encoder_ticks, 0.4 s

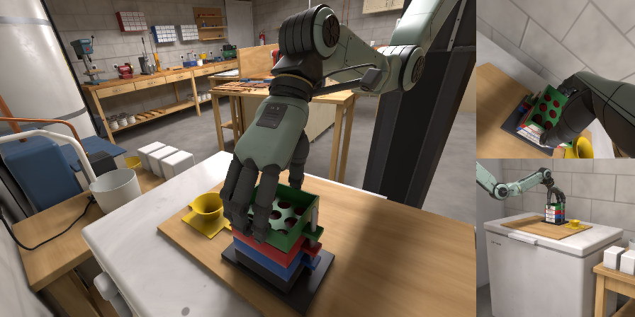R joints 21 40 72 8 -76 -13, 786 -223 139, 0 0 -100, 99 -14 0, 99, tips 18 -1 148, 27 117 150, 5 117 150, -16 117 145. Torso joints 697. Camera 1037 -111 373, -72 -51 -46, -53 84 -10
2288,2507,2862,2139,1187,1904,99,18,-1,148,27,117,150,5,117,150,-16,117,145,697

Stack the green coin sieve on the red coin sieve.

2288,2506,2861,2139,1190,1903,103,18,-4,148,27,118,151,5,119,150,-16,119,145,697
